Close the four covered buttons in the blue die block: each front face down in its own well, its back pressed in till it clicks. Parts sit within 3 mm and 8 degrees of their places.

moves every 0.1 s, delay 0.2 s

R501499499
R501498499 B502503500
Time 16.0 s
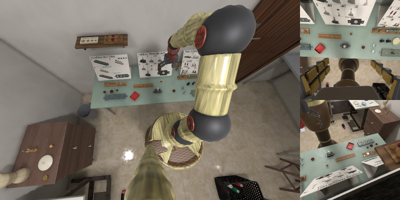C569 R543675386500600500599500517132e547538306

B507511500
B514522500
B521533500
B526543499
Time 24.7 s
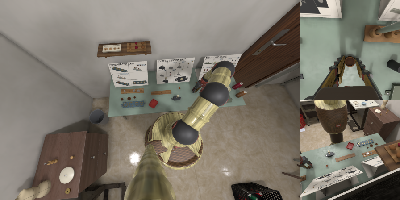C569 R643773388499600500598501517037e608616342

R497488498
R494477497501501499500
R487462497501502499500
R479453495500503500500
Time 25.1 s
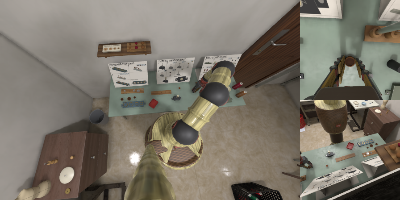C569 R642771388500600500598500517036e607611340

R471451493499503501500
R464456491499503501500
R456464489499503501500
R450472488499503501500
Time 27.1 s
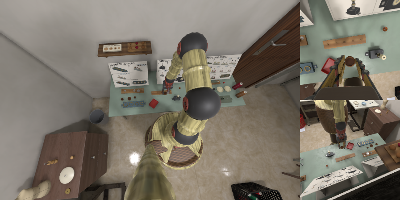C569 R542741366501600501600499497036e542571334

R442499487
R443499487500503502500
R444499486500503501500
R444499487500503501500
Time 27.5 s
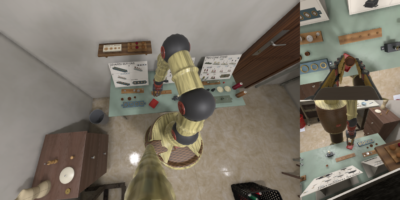C569 R518741360501600500600499493036e525572331

R443498487500503501500
R443498487500503502500
R443499486499503502500
R444501486499503501500
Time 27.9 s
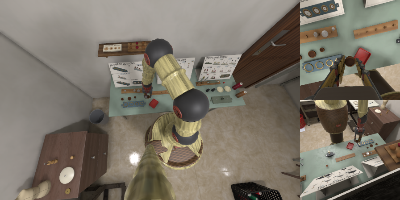C569 R495741355501600501599499488036e509573325

R444506488500503501500
R446514487500503501500
R451525488
R458533490
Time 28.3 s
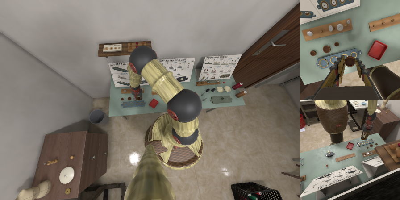C569 R472743350501600501599499484036e495578320

R469538492
R479537494
R488529496
R494519498
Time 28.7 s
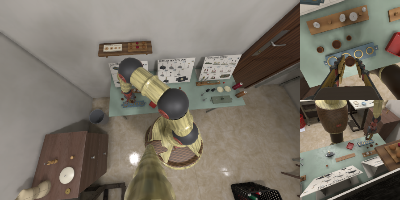C569 R456758347502600500599498483036e484592320

R498508499
hold
hold
hold
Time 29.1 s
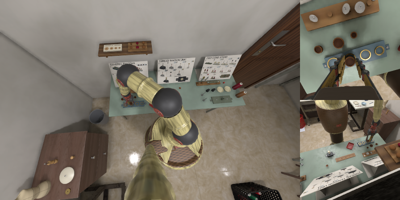C569 R454765346500600500599500483036e482597320

hold
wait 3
R502499499
R503499499
R503498500
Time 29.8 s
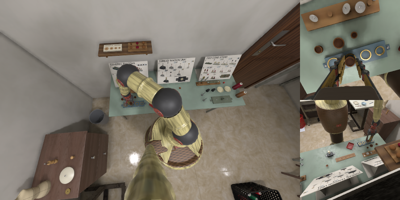C569 R453765346500600500599500483036e481598320

hold
hold
hold
R501503499
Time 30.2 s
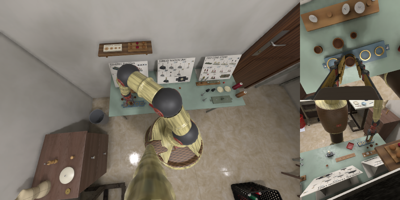C569 R454765346500600500599500483036e482597320

R501507499
R502508499
R501506499500500501512
R501503499
hold
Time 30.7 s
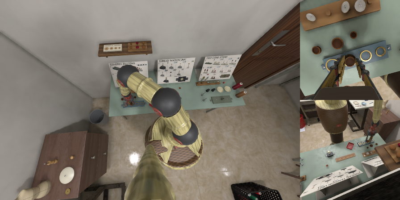C569 R454768346500600500599500483036e481601321

R501499500
hold
hold
R502499499
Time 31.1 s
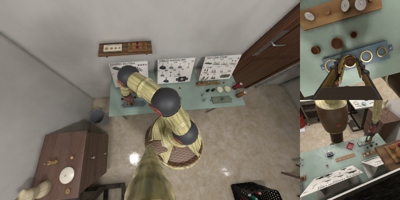C569 R454769346500600500599500483042e481601321

hold
hold
R500489502
R498481506500500500526
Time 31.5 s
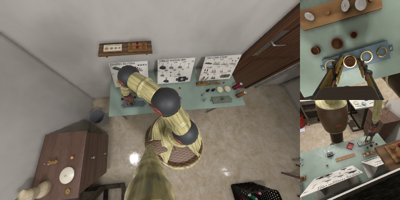C569 R454769346500600500599500483048e481601321

R492477519
R488482529
R484491536
R485502534
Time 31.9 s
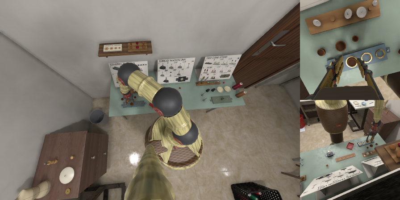C569 R451762354499600500599501483053e483597323

R490508523
R495509511
R500505501501500500500
hold
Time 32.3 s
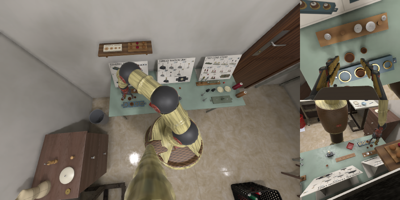C569 R446765363500600499599500483075e482603327

hold
hold
hold
hold
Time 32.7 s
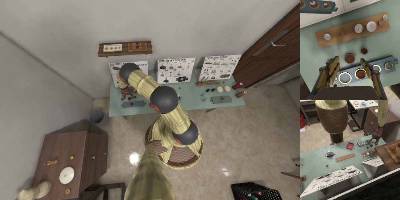C569 R446766364500600500599500483074e482604327

hold
hold
R501504499500500500488
R500511499
R500513499
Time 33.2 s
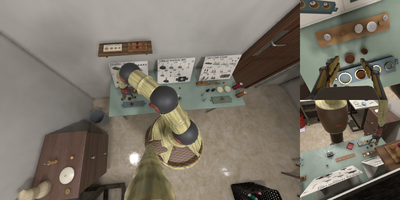C569 R446766364500600500599500483075e482604327

R500510500
R501505499500500501460
R502502498500500501460
R501499499500500500460
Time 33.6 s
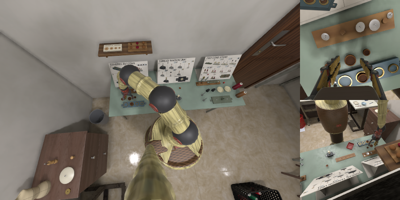C569 R446771363501600500599499483064e481609328

R501498500500500500460
R501498500500500500460
R501498500501501500490
R501498499501500500490
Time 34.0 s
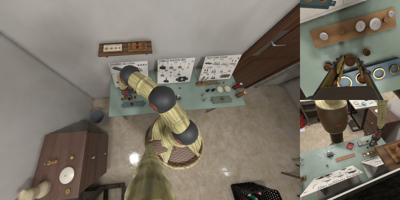C569 R446772364500600500599500483043e481609328

R501498499500500500490
R501498499
hold
R501497499
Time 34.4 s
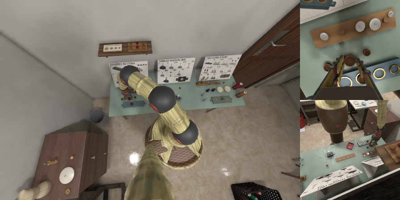C569 R446772364501600500598499482042e481609328

R500491497
R499483495500499501500
R496473488
R493469480500498500500
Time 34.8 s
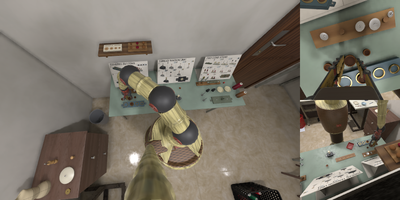C569 R446770363500600500598500483042e481606327

R488475470500498499500
R485488463499498499500
R486502466
R489510474500499500500
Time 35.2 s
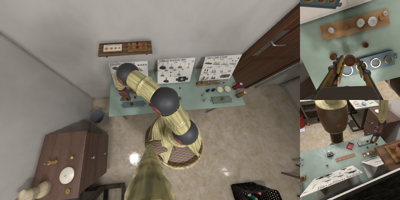C569 R441760354500600501599500485042e478597319

R494512485
R498509493500499501500
R500504497
hold
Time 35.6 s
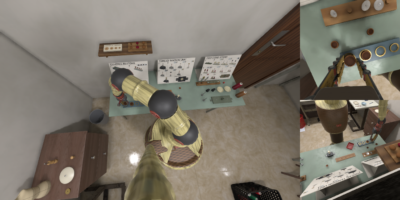C569 R437764345501600501599499487042e475601316

R501498499
hold
hold
hold
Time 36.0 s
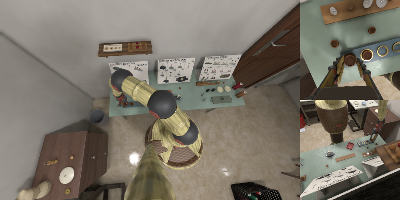C569 R437765344500600500599500487042e474601316

hold
R501502499
R501506498
R501507498
R500504499500500500512
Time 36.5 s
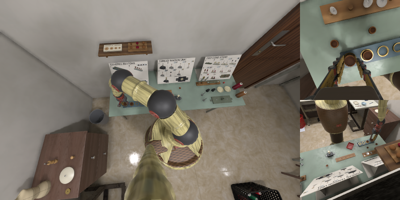C569 R437767344500600500599500487042e474603316

R500502499
hold
R501500499
hold
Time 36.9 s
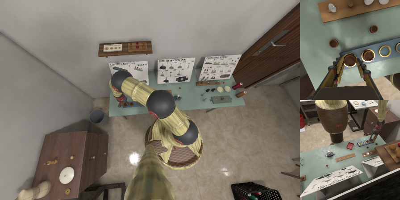C569 R437769344501600500599499487047e473604316

hold
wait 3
R499489502
R496480507500499500508
R487478519500498501500
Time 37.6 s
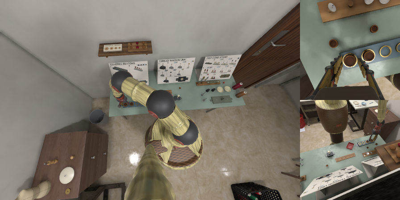C569 R437769344501600500599499487054e473604316

R481484530500498500500
R477494536500498500500
R477502534500498500500
R485508522
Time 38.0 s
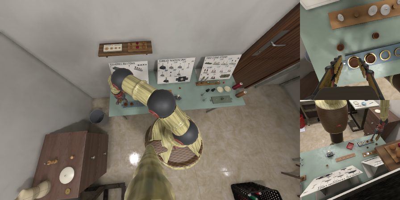C569 R430762354500600500599500489055e473604320

R493509511
R500506502
hold
hold
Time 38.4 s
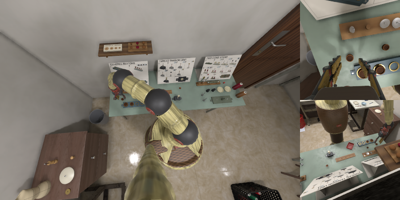C569 R425766361501600499600499491062e473611322

hold
hold
hold
hold
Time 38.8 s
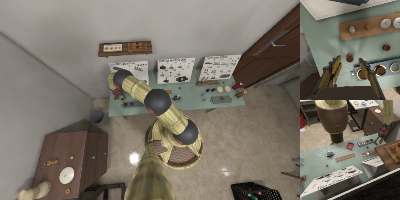C569 R425766362500600500600500491062e472611322

hold
R501504499500500500488
R500511499
R501513499
R501510499
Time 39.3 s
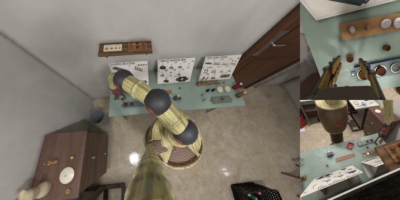C569 R425767362500600500600500491062e472613323

R501505499500500501460
R502502498500500501460
R502499499500500500460
R501498499500500500464
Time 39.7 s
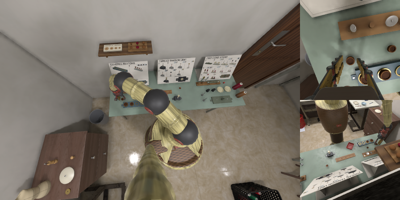C569 R425772362500600500600500491040e472616323

hold
hold
R504490499
R507481497
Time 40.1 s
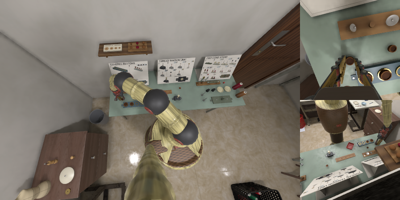C569 R425772362500600500600500491030e472616323

R516471495
R527469490
R538476487
R546487484
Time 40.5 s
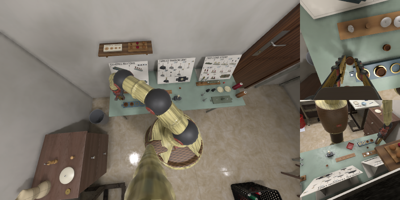C569 R429764360499600500600501491030e476604322

R550496483
R550498483
R550499483
R548500483
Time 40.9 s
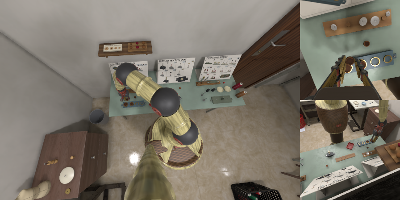C569 R447760354499600500600501491030e483595322

R542505485
R532510488
R520512493
R510511496
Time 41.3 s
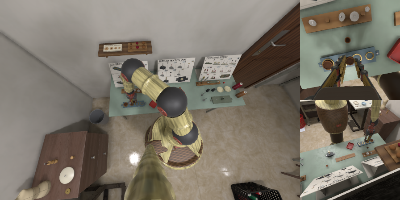C569 R465761348499600500600501491030e489593324

R503505499
hold
R501498499
hold
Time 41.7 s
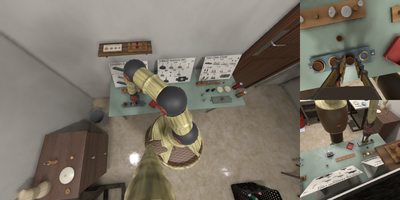C569 R469765347500600499600500491030e489595325

hold
hold
hold
R502502499
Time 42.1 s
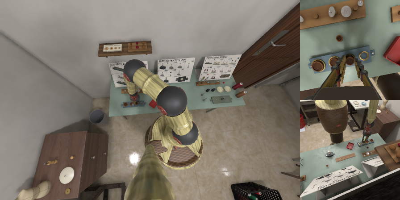C569 R469765347500600500600500491030e489595325

R502505499
R502506499
R501504500501499500512
R501502500
R500500499500500500500
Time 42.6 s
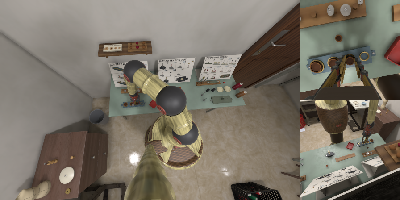C569 R469768346500600499600500491030e488598325

hold
hold
hold
hold
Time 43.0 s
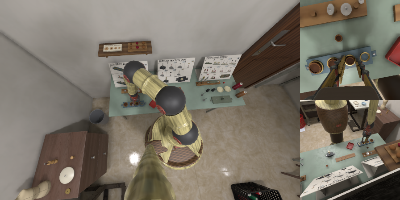C569 R469769346500600500600500491042e488598325

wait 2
R501491502
R500484505500500500514
R496480514
R493482522
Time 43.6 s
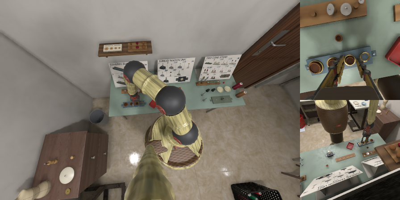C569 R469767347500600500600500491042e489596325

R489488533
R487496538500500500500
R489503535
R492507527
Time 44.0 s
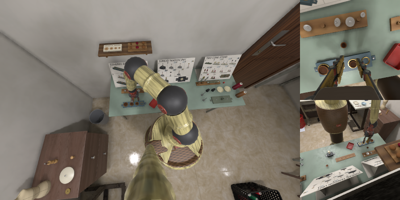C569 R465761358500600500600500491047e490595329

R496508515
R498507506
R500504501
hold
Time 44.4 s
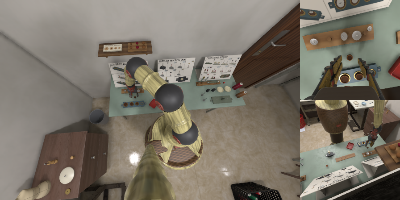C569 R462765367501600499600499491056e490601332

hold
hold
hold
hold
hold
